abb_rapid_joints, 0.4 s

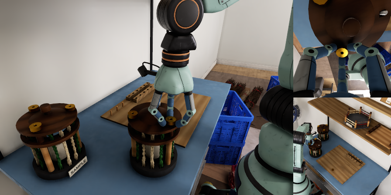R joints -41 -12 122 -8 62 169, 241 194 991, 0 0 -100, -57 -82 0, 29, tips 0 -23 146, 20 10 147, -20 11 147. Torso joints 154. Base. Camera 103 558 1258, 44 -77 -47, -87 -50 0
MoveAbsJ [-40.6,-12.0,121.9,-8.2,61.6,168.9], vmax, fine, tool0;
g_MoveTo 29.2;
Set_thumb [0.0,-22.5,146.2];
Set_index [19.5,10.5,146.5];
Set_middle [-20.2,11.3,146.6];
Set_torso [154.3];
Set_base [0.0,0.0,0.0];

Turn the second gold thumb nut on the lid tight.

MoveAbsJ [-40.7,-12.4,121.0,-8.1,62.9,144.1], vmax, fine, tool0;
g_MoveTo 33.2;
Set_thumb [0.0,-24.8,146.2];
Set_index [21.5,11.5,146.5];
Set_middle [-21.9,12.6,146.7];
Set_base [0.0,0.1,0.0];
